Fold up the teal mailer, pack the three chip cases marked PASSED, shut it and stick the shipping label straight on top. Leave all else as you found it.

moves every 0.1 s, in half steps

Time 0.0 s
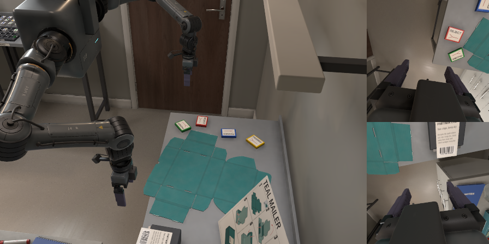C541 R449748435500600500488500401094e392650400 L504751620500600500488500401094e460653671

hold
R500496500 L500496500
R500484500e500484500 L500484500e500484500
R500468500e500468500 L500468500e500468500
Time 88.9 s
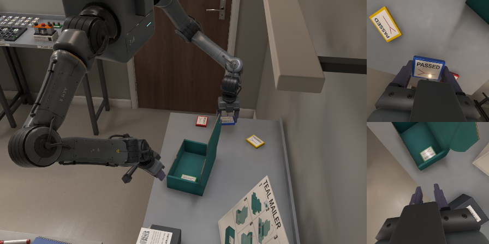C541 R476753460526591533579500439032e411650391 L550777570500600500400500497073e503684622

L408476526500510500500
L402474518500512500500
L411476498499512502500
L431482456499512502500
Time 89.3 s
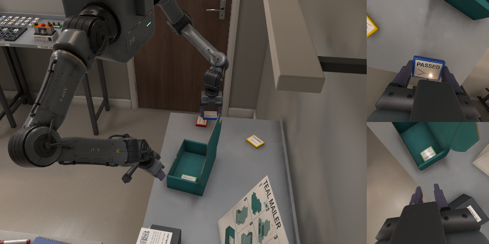C541 R476753461526591533579500439032e411650391 L529772572500600500400500506073e493680634

L451488417500512500500
L463492391500510500500
L466494388500510500500e500552411
L468496389500512500500
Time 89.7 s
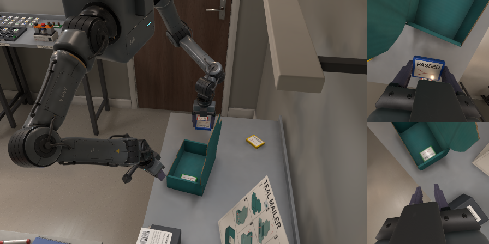C541 R476753460526591533579500439032e411650391 L521770549500600500401500514073e493689621

L469498387500512500500
L469498385502512501500
L469498387499512502500
L469498387499512502500
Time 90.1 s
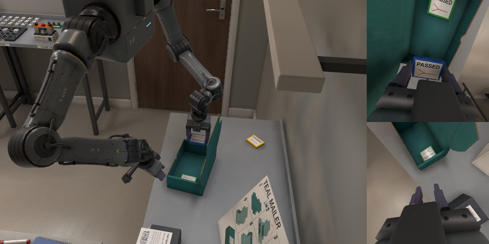C541 R476753460526591533579500439032e411650391 L514770523500600500403500523073e493696599

L468502393500512500500
L474522408500510500500
L481546434500506500500
L489576464
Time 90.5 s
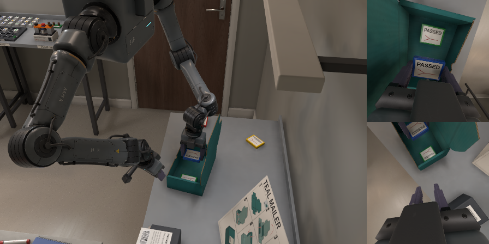C541 R476753460526591533579500439032e411650391 L509777505500600501404499529073e497697582

L495596490
L501584503
L503560503498500499500
L503540503
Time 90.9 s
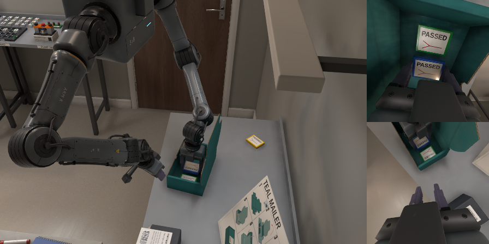C541 R476753460526591533579500439032e411650391 L508793505500600501404500529073e502695579

L501528503
L502516501
L500508500498500499514
L499504502
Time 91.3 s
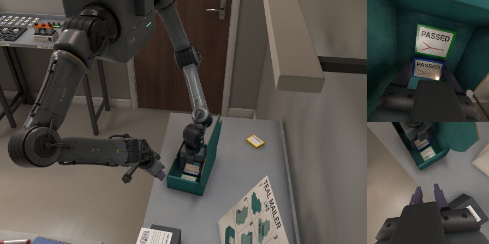C541 R476753460526591533579500439032e411650391 L509796505500600500404500529073e502695578

hold
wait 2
L500500500
hold
hold
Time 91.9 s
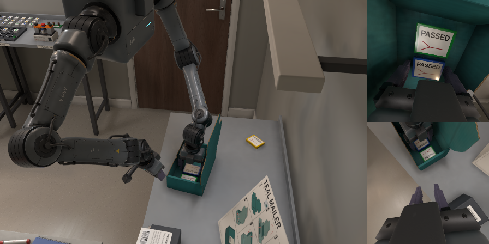C541 R476753460526591533579500439032e411650391 L509797505500600500404500529087e502695578

L500478500
L500450500
L500420500502500501500
L501400504502502501507
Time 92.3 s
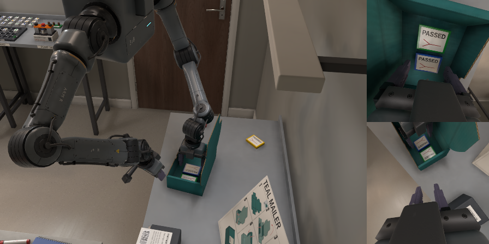C541 R476753460526591533579500439032e411650391 L509786505500600500404500529087e501695581

L506406524500506500500
L515430552500508500500e478506530
L525464583502514501500e495498556
L532490607502518501500
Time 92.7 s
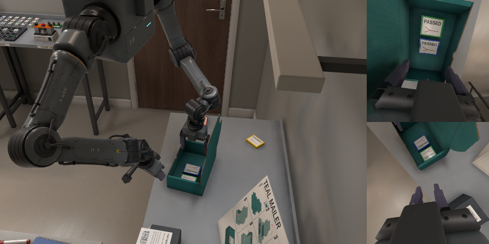C541 R476753460526591533579500439032e411650391 L512771515500600499407500536094e496696590

L531502620502518501500
L531502620502520501500
L532504618500520500500
L535508617500518500500
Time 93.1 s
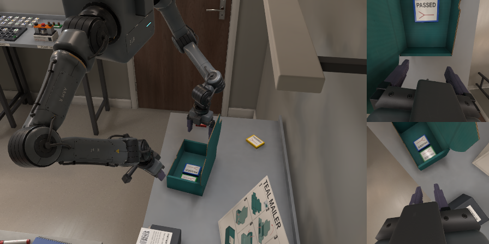C541 R476753460526591533579500439032e411650391 L519771541500600500413500549094e500689613

L534512618500520500500
L537512611500520500500
L548514590500520500500
L564516557500518500500
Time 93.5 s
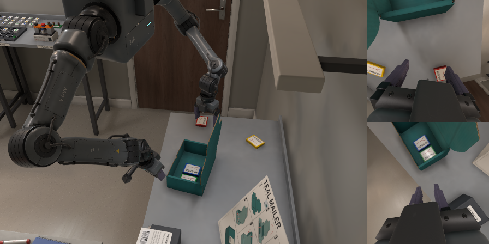C541 R476753461526591533579500439032e411650391 L528774565500600500421500562094e502678631

L588516515500518500500
L606516483500520500500
L615516465500520500500
L613516464500518500500
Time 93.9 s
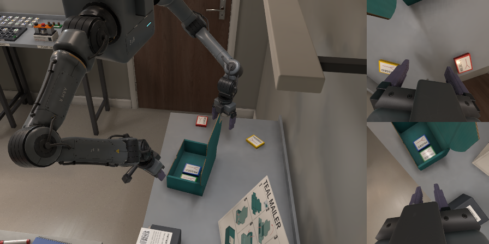C541 R476753460526591533579500439032e411650391 L550778564500600500431500573094e512679622

L608520467501518498500
L596526471501516498500
L565530479500510500500
L534528489500506500500
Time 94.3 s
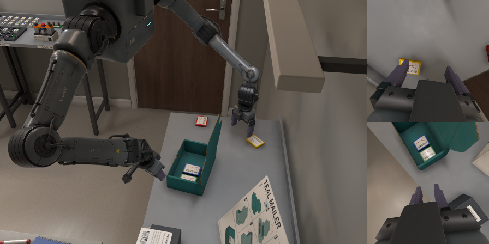C541 R476753460526591533579499439032e411650391 L570783557499600500440500580094e523678605

L511518498501502498500
hold
hold
hold
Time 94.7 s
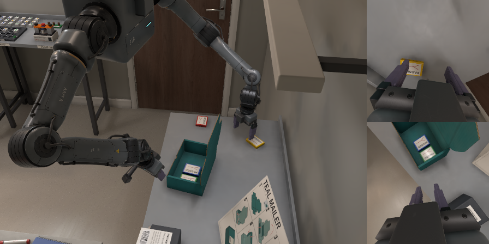C541 R476753460526591533579500439032e411650391 L571785557500600500441500581094e524679603

B504500500
B516501500
B530503500
L509498499 B537503501
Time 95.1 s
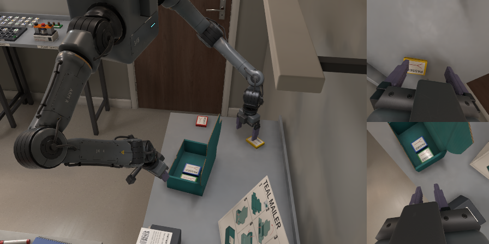C541 R482753459526591533579500438032e418650390 L577785555500600500441500581094e530679601

B534503501
B520502500
hold
hold
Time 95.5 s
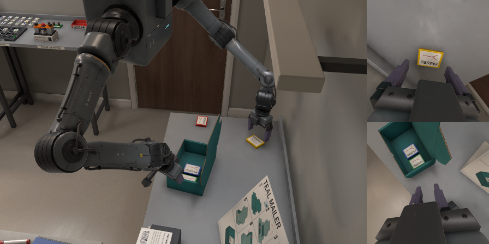C541 R492753456526591533579500439032e427650387 L588785553500600500441500581094e540679599

hold
hold
hold
hold
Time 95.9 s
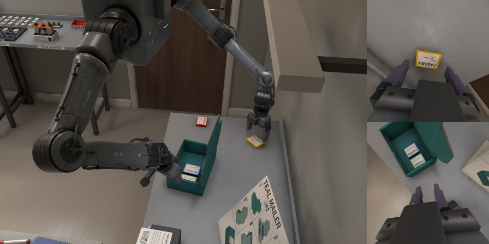C541 R491753457526591533579500439032e427650387 L586785553500600500441500581094e539679599

L500526500500498500500
L500548500
L499550497
L503538499
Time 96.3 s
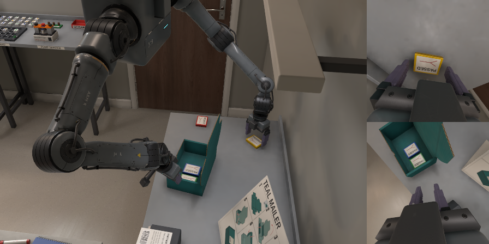C541 R491753456526591533579500439032e427650387 L586793553500600500440500580094e539680593

L502526501
L500514500
L500506500
hold
